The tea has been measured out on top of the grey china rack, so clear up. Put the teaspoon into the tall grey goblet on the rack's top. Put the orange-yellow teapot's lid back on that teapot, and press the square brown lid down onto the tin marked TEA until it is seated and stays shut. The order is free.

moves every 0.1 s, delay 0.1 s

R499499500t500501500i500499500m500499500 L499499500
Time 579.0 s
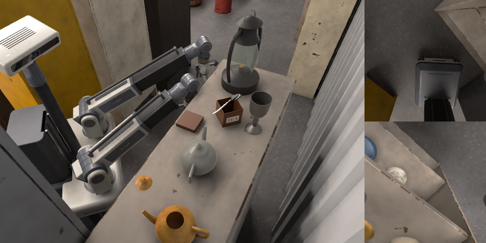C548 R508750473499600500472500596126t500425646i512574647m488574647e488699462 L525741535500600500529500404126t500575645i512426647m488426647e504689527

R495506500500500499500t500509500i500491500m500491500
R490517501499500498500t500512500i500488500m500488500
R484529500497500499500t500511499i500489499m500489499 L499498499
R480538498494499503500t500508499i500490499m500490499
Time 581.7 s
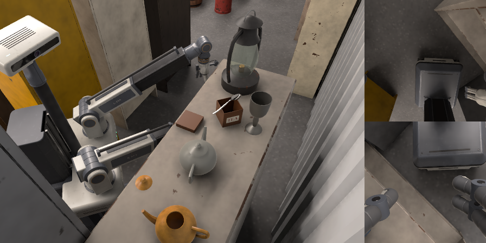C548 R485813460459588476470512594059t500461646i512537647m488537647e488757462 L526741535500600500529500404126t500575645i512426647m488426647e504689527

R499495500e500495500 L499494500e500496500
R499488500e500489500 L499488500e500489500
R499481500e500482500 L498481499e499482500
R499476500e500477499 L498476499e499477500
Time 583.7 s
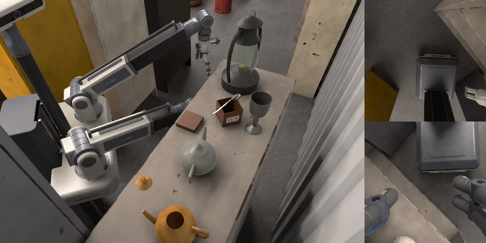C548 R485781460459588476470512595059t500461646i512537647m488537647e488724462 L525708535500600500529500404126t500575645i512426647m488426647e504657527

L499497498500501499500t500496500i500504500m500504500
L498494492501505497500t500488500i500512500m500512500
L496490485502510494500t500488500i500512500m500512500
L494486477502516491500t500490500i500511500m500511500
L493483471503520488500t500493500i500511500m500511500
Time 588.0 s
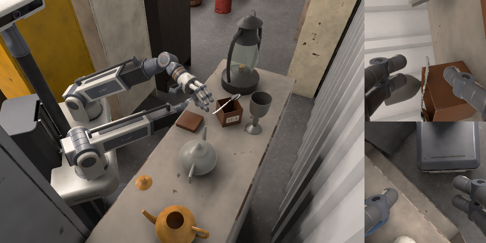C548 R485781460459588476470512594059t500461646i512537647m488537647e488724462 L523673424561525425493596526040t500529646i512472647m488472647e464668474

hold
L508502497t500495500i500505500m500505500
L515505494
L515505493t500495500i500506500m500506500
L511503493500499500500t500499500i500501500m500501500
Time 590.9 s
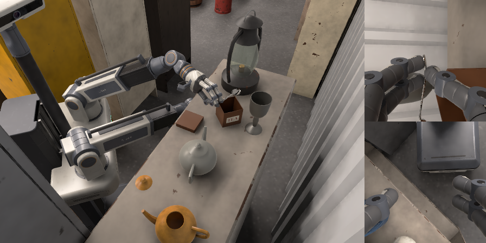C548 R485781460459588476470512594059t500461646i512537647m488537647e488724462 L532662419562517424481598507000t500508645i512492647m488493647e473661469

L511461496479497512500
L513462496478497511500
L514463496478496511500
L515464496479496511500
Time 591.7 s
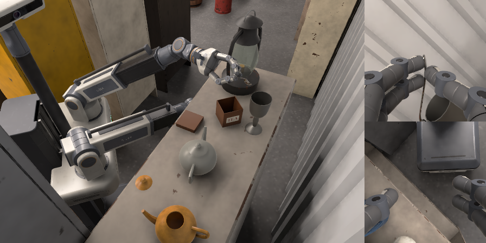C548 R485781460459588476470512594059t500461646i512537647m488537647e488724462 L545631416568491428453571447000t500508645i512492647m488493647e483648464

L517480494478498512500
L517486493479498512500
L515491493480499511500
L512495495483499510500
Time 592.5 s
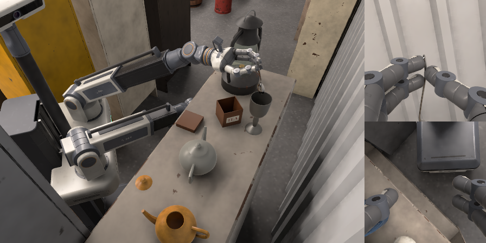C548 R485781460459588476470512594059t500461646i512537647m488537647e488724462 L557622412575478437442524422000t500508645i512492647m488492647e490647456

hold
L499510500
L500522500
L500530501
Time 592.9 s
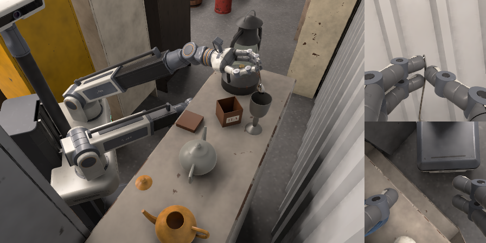C548 R485781460459588476470512594059t500461646i512537647m488537647e488724462 L557624412575478437442525422000t500508645i512492647m488492647e490649456

L500531501
L500531500
L500529500
L499522500
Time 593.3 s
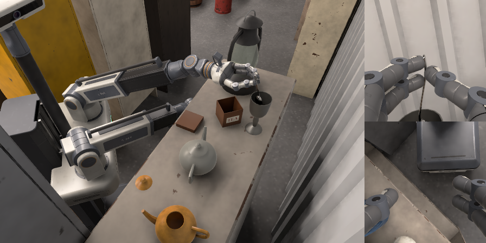C548 R485781460459588476470512594059t500461646i512537647m488537647e488724462 L558639412575478437442525422000t500508645i512492647m488492647e490664456

L499515500
L499511500
L499509500t500490495i500512494
L499505500
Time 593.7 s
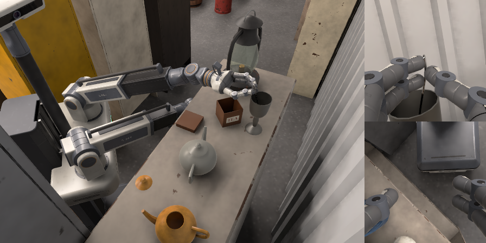C548 R485781460459588476470512594059t500461646i512537647m488537647e488724462 L558647412575478437442525422000t500508645i512492647m488492647e490669456

hold
hold
hold
Lt500495498i500506498m500505498
Lt500499500i500501500m500501500
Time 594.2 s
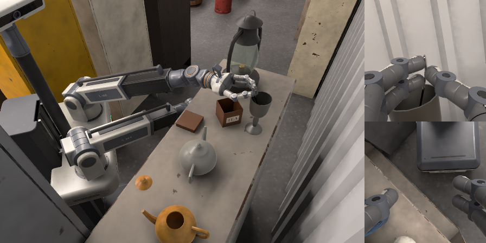C548 R485781460459588476470512594059t500461646i512537647m488537647e488724462 L558648412575478437442525422000t500508645i512492647m488492647e490670456

Lt500501500i500498500m500498500
Lt500503500i500497500m500497500
Lt500504499i500497499m500496499
Lt500508500i500493500m500492500
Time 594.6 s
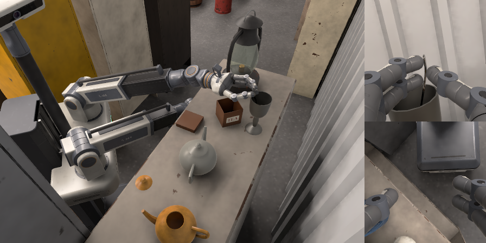C548 R485781460459588476470512594059t500461646i512537647m488537647e488724462 L558648412575478437442525422004t500511645i512489647m488490647e490669456

Lt500515501i500486500m500485500
hold
Lt500508500
hold
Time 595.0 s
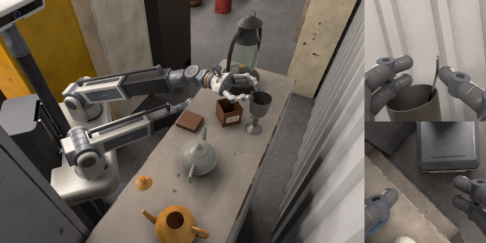C548 R485781460459588476470512594059t500461646i512537647m488537647e488724462 L558648412575478437442525422030t500524646i512477647m488477647e490669456

Lm500499500
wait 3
L495499503t500508500i500491500m500492500
L490500507t500517500i500483500m500484500
L484500513500499501500t500523500i500476500m500477500
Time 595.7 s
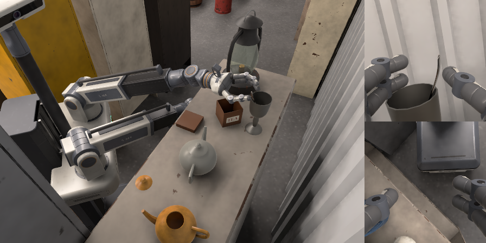C548 R485781460459588476470512594059t500461646i512537647m488537647e488724462 L556648414575478437442525422048t500533645i512468647m488468647e488670458

L478501516501499503500t500523500i500477500m500476500
L468506516505500508500
L460513515509500514500i500492499
L456518512510498517500
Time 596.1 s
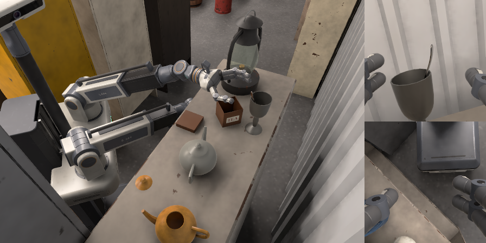C548 R485781460459588476470512595059t500461646i512537647m488537647e488724462 L544652420577491437440523424092t500555646i512446647m488445647e475667464

L455521508510497518500
L455523504509496518500t500501500
L456524502509495518500
L456525501510494518500
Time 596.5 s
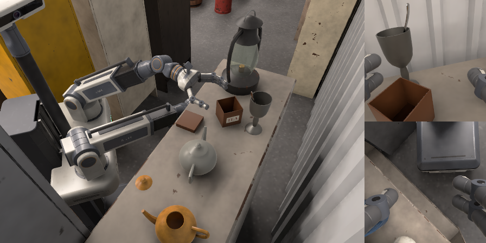C548 R485781460459588476470512594059t500461646i512537647m488537647e488724462 L527661422579516441439517423094t500556646i512445646m488445647e460664464

L457526501510494518500
L460526501510493519500
L466525501509493518500
L478522500508494515500
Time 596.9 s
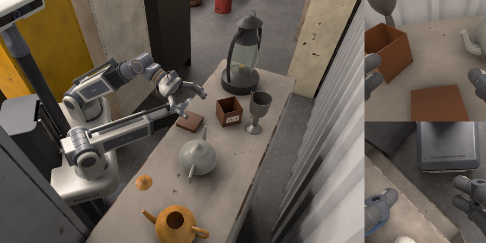C548 R485781460459588476470512594059t500461646i512537647m488537647e488724462 L510673423576544453443512419095t500557646i512445646m488445647e445661460

L488516499507495511500
L495508499504497507500
hold
hold
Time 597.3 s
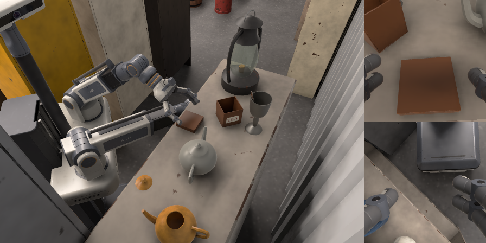C548 R485781460459588476470512594059t500461646i512537647m488537647e488724462 L505680423572557461447510416095t500557646i512445646m488445647e443659455

hold
L500509499t500499500i500501500m500501500
L500519498
L500519499
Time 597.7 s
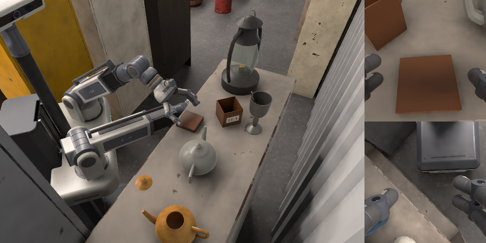C548 R485781460459588476470512594059t500461646i512537647m488537647e488724462 L505683423572558461446510416094t500556646i512445646m488445647e443660455

L499514500
L499510500
L499507499t500496500i500505500m500503500
L499504500t500489500i500512500m500511500
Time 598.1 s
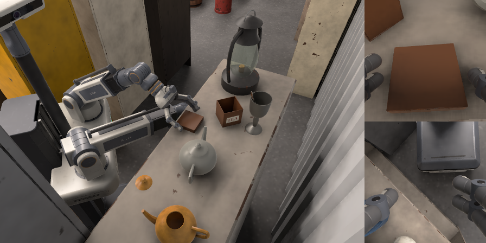C548 R485781460459588476470512594059t500461646i512537647m488537647e488724462 L506689423572557461446510416093t500556646i512445646m488445647e443666455

L499502500t500489500
L499501500i500505500m500504500
Lt500505500
Lt500496501i500507500m500508500
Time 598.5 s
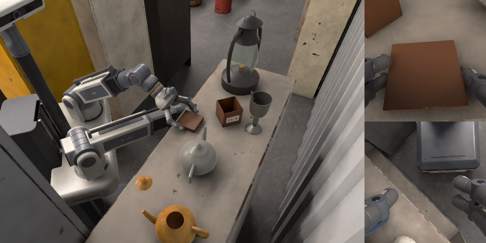C548 R485781460459588476470512594059t500461646i512537647m488537647e488724462 L505690422572557461446510416076t500547646i512456646m488452647e442668455

Lt500483499i500516499m500517499
Lt500470495i500524496m500525496
Lt500476496i500516497m500523497
Lt500481497i500509499
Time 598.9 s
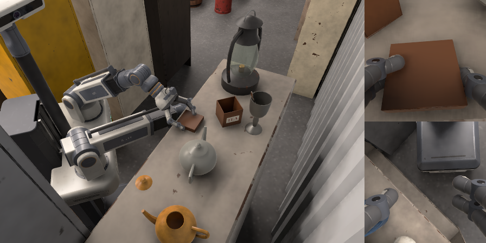C548 R485781460459588476470512594059t500461646i512537647m488537647e488724462 L505690422572557461446510416062t500543646i512474644m488452647e442668455

Lt500490499i500498502m500521499
Lt500494499i500493502m500518499
Lt500496500i500492502m500515500
L499497500t500498500i500492501m500513500
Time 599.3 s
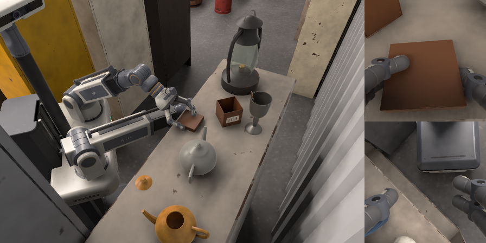C548 R485781460459588476470512594059t500461646i512537647m488537647e488724462 L505690422572557461446510416065t500544645i512472646m488453647e442668455

L499492500t500498500i500494501m500511500
L500486500500499500500t500498500i500495500m500509500
L503476502500493500500
L507468503500486500500t500497500i500497500
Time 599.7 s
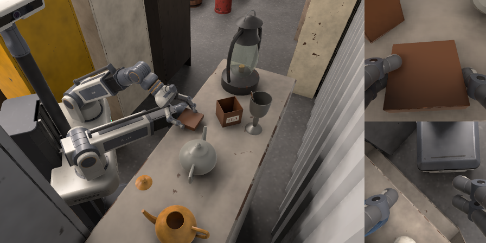C548 R485781460459588476470512594059t500461646i512537647m488537647e488724462 L506684423573557464450510414070t500547645i512466646m488454647e443663454

L514462505500481499500t500497500m500507499
L522461507500477499500
L529466506499475499500t500496500
L533473503499475499500m500507500
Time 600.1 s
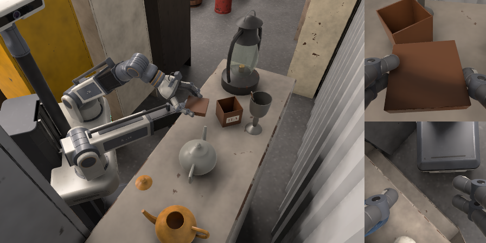C548 R485781460459588476470512594059t500461646i512537647m488537647e488724462 L514671426581557485475510404071t500548645i512464646m488455646e446652447

L535486499500475499500
L535497496501476500500
L529505494501479501500
L520508495501484501500
